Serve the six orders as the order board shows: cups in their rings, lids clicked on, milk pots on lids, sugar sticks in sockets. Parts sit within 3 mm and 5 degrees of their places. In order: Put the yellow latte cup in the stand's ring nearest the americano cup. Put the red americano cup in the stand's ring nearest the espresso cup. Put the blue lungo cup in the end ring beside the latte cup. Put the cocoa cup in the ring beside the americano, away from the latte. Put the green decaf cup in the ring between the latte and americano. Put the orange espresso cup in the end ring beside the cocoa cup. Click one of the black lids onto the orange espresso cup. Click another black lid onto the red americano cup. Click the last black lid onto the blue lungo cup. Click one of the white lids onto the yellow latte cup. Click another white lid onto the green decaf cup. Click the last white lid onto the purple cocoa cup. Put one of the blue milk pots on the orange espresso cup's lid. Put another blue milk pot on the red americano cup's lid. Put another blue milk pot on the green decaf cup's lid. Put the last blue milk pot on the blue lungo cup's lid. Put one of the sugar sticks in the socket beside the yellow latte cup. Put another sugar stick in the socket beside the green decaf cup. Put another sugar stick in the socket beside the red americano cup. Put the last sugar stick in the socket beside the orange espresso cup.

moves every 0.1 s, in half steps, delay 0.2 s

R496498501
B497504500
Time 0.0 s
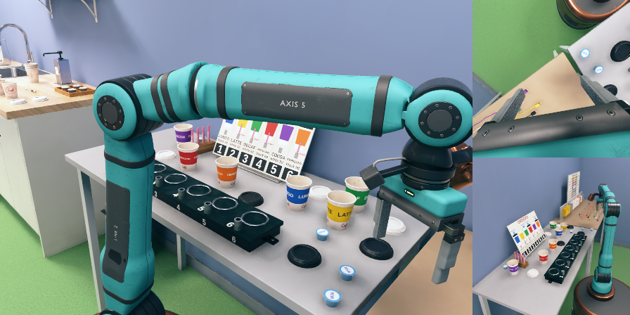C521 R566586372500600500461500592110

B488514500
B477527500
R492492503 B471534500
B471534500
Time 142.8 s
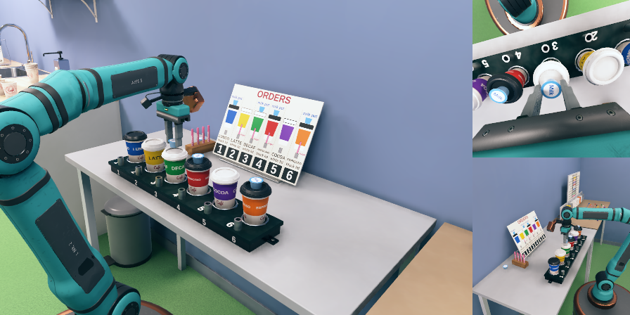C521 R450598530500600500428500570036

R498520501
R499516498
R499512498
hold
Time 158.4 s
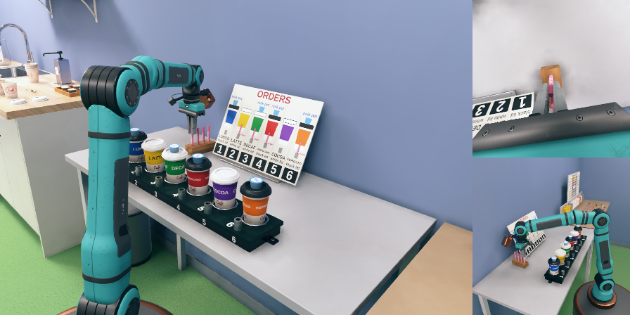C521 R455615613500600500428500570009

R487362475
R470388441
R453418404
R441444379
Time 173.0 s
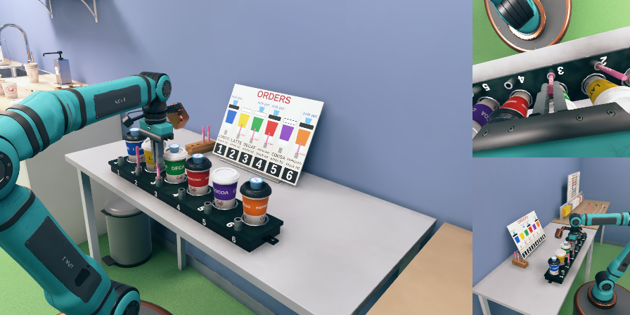C521 R439610518500600500428500570009

hold
R498502501500500500519
hold
hold
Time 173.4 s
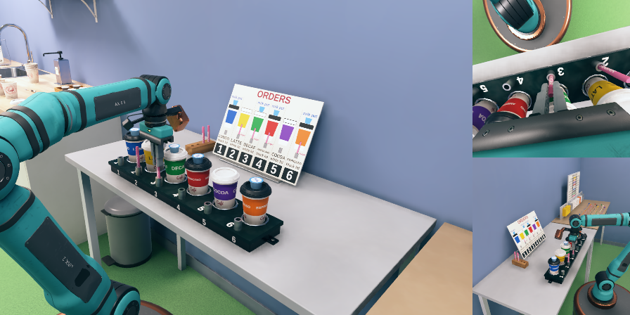C521 R439611518500600500428500570009

hold
R500484500
R500462500
R499430504
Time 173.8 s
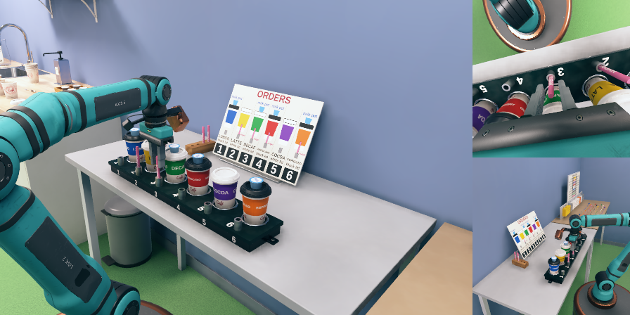C521 R439612518500600500428500570028

R501398515
R509390542500498500500
R518406581500494500500
R529440617500492500507
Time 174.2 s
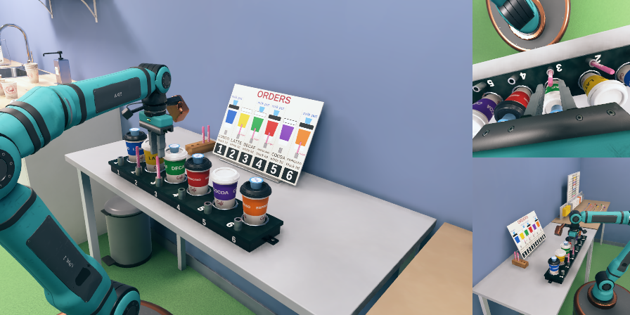C521 R439601519500600500428500570028

R534470641500490500500
R538494652500488500500
R537510655500488500500
R537518655500488500500
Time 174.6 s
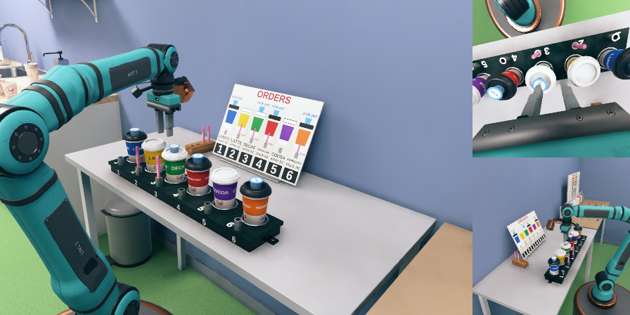C521 R444591536500600500425500567035

R536522653500490500500
R535522651500490500500
R537522650502490499500
R537522650502488499500
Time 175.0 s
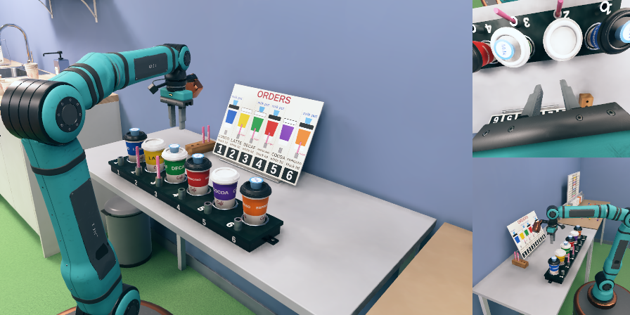C521 R450593560500600500421500562035

R537522650502488499500
R537522650502488499500
R537522650502490499500
R538522648502490499500
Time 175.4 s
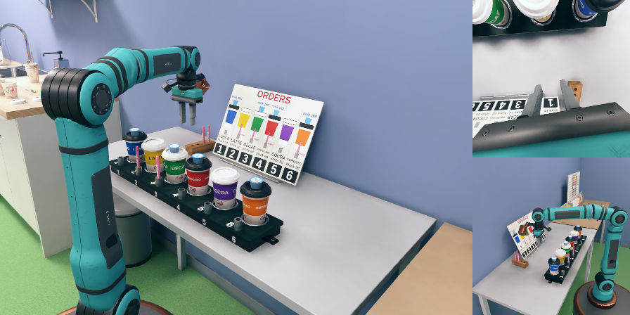C521 R456597584500600500418500557035

R538522648500490500500
R535522638500490500500
R530524623500490500500
R522526592
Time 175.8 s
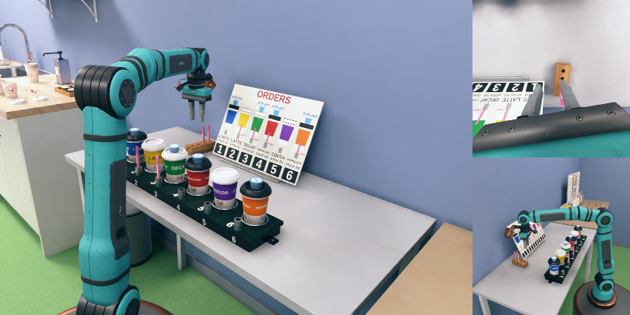C521 R462601608500600500415500552035

R513528553502496499500
R506524523
hold
hold
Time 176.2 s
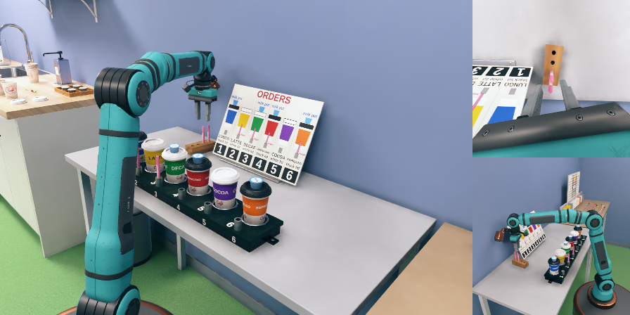C521 R466605622500600499413500549035

hold
hold
hold
hold
hold
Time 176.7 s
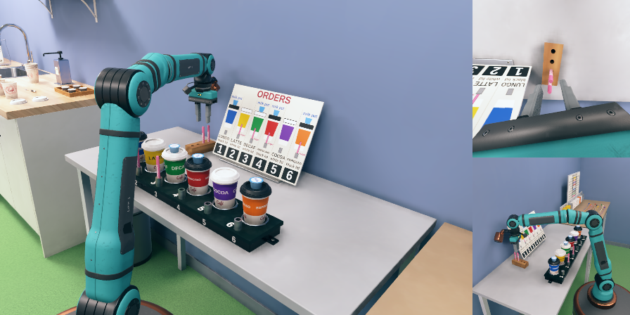C521 R466607623500600500413500549035

R498496494
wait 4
R499520496
R501542496
R501562496
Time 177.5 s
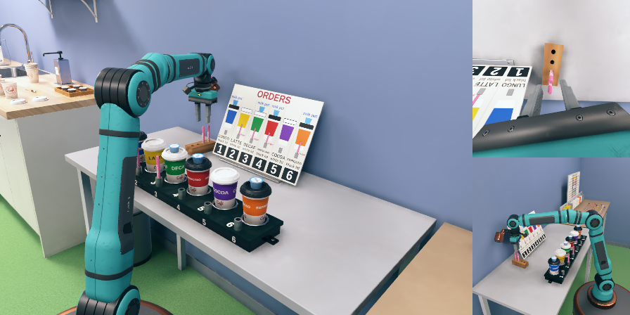C521 R466607622500600500413500549035

R499564498
R499550498
R499532498
R499514496
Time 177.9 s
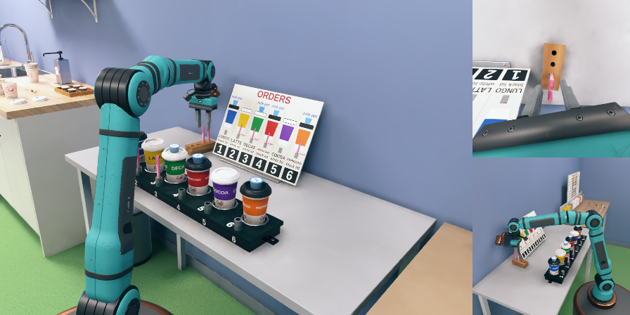C521 R466615622500600500413500549035

hold
hold
R499498498500500500473
hold
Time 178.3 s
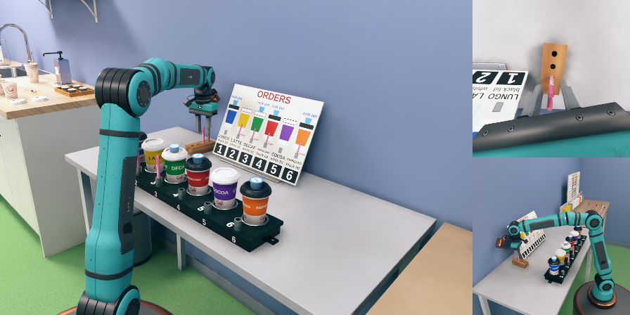C521 R466619622500600500413500549035

R499496498
hold
R499492496500500500497
R499476498
